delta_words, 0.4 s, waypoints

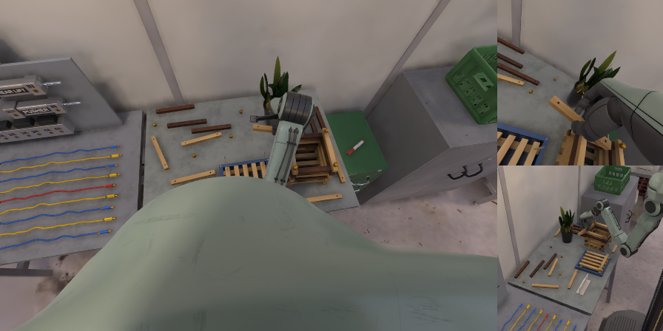R 94 668 470, -2 100 -6, 5 6 100, 12, tips 21 43 148, 28 76 148, 4 74 146, -14 48 80. Base. Camera 877, 0 90 44, 100 0 0

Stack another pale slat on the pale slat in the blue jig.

R left 1 up 2 near 3 tipaway 0 close 12t500516494i499492497m500493497r501500500 B411495566
